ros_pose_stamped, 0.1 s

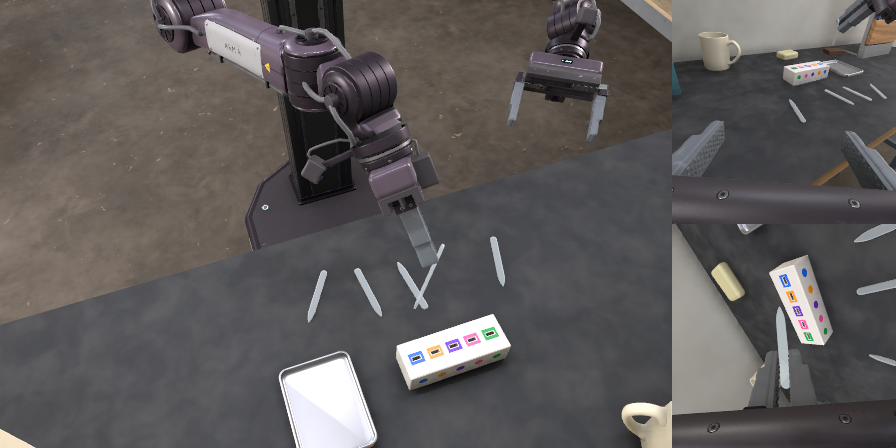R 637 -36 166, 66 16 -73, -74 32 -59, 9. L 443 267 104, 77 -58 -24, -60 -80 1, 110. Camera 955 -217 705, -59 14 -80, 30 95 -6
right_pose: {position: {x: 0.6366, y: -0.0356, z: 0.1657}, orientation: {x: -0.565, y: 0.740, z: -0.145, w: 0.335}}
right_gripper: {position: 0.0086}
left_pose: {position: {x: 0.4429, y: 0.2667, z: 0.1037}, orientation: {x: 0.748, y: -0.248, z: 0.583, w: 0.198}}
left_gripper: {position: 0.1100}

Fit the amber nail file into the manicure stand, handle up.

right_pose: {position: {x: 0.6536, y: -0.0401, z: 0.1644}, orientation: {x: -0.437, y: 0.821, z: -0.114, w: 0.350}}
right_gripper: {position: 0.0000}
left_pose: {position: {x: 0.4427, y: 0.2668, z: 0.1036}, orientation: {x: 0.748, y: -0.248, z: 0.583, w: 0.197}}
